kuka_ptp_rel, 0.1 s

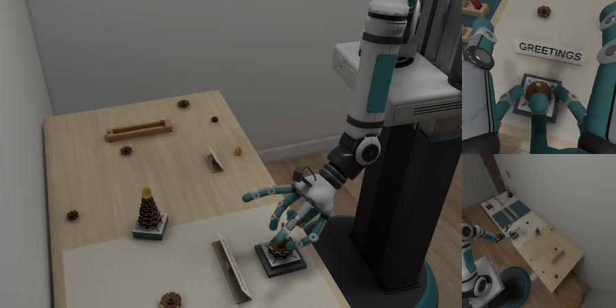R joints -55 40 125 49 -40 129, 480 385 85, 75 22 -63, -32 -71 -63, 83, tips 0 -96 145, 104 -33 136, 19 25 146, 12 -17 94, -31 -11 148. Torso joints 760. Base. Camera 785 1111 891, -20 -77 -60, -97 25 0

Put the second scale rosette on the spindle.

PTP_REL {A1 0.06, A2 1.34, A3 -0.54, A4 -0.74, A5 -0.53, A6 0.91}
GRIP(83.2)
